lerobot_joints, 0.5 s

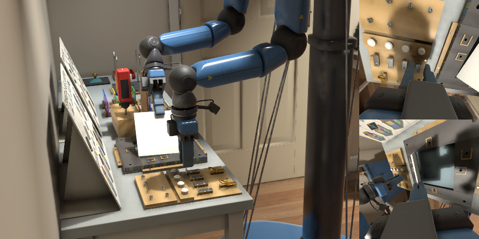R joints -24 10 77 38 -75 11, 452 94 125, -3 64 -77, 9 -76 -64, 2. L joints 15 -3 89 0 -86 -8, 398 300 51, 0 0 -100, 13 -99 0, 26. Torso joints 815. Base. Camera 525 1508 585, -9 -94 -33, -99 11 -5
{"right_j1.pos": -23.7, "right_j2.pos": 9.9, "right_j3.pos": 77.4, "right_j4.pos": 38.5, "right_j5.pos": -74.8, "right_j6.pos": 11.3, "right_grip.pos": 2, "left_j1.pos": 15.1, "left_j2.pos": -3.4, "left_j3.pos": 89.1, "left_j4.pos": 0.2, "left_j5.pos": -85.9, "left_j6.pos": -7.8, "left_grip.pos": 27, "t1.pos": 815.5, "forward.pos": 0.0, "left.pos": 0.0, "turn_left.pos": 0.0}

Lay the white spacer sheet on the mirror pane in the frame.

{"right_j1.pos": -23.3, "right_j2.pos": 12.2, "right_j3.pos": 73.3, "right_j4.pos": 39.5, "right_j5.pos": -76.1, "right_j6.pos": 9.5, "right_grip.pos": 0, "left_j1.pos": 15.1, "left_j2.pos": -3.4, "left_j3.pos": 89.1, "left_j4.pos": 0.2, "left_j5.pos": -85.9, "left_j6.pos": -7.8, "left_grip.pos": 27, "t1.pos": 815.5, "forward.pos": -0.2, "left.pos": 0.1, "turn_left.pos": 0.0}
